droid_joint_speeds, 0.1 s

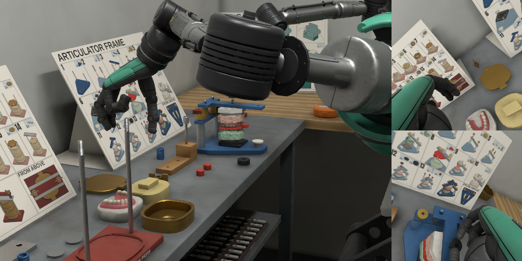R joints 132 73 -117 129 64 -78 82, 482 -265 132, 0 4 -100, 92 -39 -2, 8, tips 18 30 107, 18 61 108, 6 45 63, -10 42 56, -22 42 51. L joints 125 60 -104 119 72 -71 62, 525 183 174, 0 0 -100, -100 1 0, 73, tips 15 -3 125, 24 -91 126, 6 -91 125, -10 -40 66, -22 -39 60. Torso joints 199. Base. Camera -30 1198 479, 37 -89 -27, -92 -38 -1

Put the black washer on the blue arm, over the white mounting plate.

[-0.04, 0.01, -0.02, 0.01, -0.05, 0.03, 0.02, 1.00, 0.000, 0.000, 0.000, 0.000, 0.000, 0.000, 0.000, 0.000, 0.000, 0.000, 0.000, 0.000, 0.000, 0.000, 0.000, 0.00, 0.00, 0.00, 0.00, 0.00, 0.00, 0.00, 0.24, 0.000, 0.000, 0.000, 0.000, 0.000, 0.000, 0.000, 0.000, 0.000, 0.000, 0.000, 0.000, 0.000, 0.000, 0.000, 0.000, 0.000, 0.000, 0.00]
